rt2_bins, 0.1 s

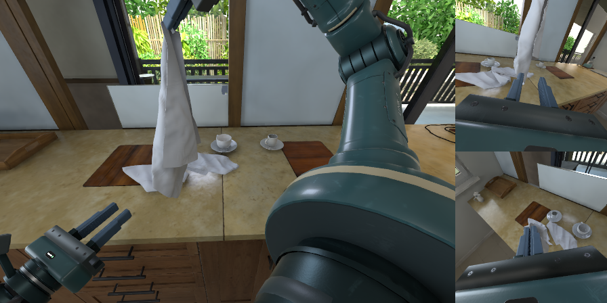R 471 -311 552, 81 7 -59, 8 -100 0, 2. L 416 -79 218, 30 -95 0, -95 -30 1, 30. Head -47 34. Camera 90 -65 527, 56 -61 -55, -73 -68 0

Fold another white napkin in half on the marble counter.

0 128 129 129 128 128 128 255 128 128 128 128 128 128 184 128 128
